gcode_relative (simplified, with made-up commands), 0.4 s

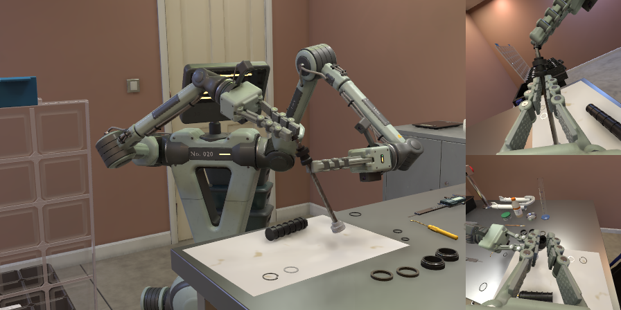R 581 323 253, 41 82 -40, 77 -55 -32, 13. L 568 381 175, 66 -75 1, -73 -65 -21, 9. Camera 1610 503 402, -94 -27 -19, -27 96 -3

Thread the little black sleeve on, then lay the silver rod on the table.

T1 G91 G1 X2.2 Y3.0 Z1.3 A-3.5 B2.8 C1.3 S0.1
T2 G91 G1 X0.0 Y0.0 Z0.0 A0.0 B0.0 C0.0 S0.0
